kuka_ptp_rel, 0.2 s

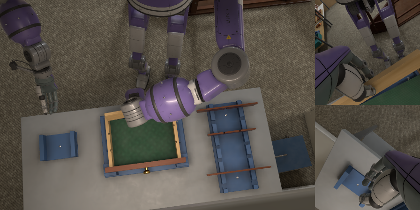R joints 34 74 -56 110 28 -31 -138, 468 -334 111, 94 27 -20, -17 -15 -97, 16, tips 15 31 125, 22 62 125, 4 62 125, -12 63 122. L joints 101 17 -109 83 115 -73 -102, 409 14 149, 22 8 -97, 91 33 23, 4, tips 16 -35 124, 26 -54 125, 4 -54 125, -12 -54 122. Torso joints 516. Base. Camera 622 112 1193, -22 -4 -98, -16 99 0

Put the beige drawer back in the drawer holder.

R: GRIP(16.1)
L: PTP_REL {A1 -0.39, A2 -0.77, A3 0.33, A4 -1.05, A5 0.16, A6 -1.40, A7 -2.33}
L: GRIP(0.0)
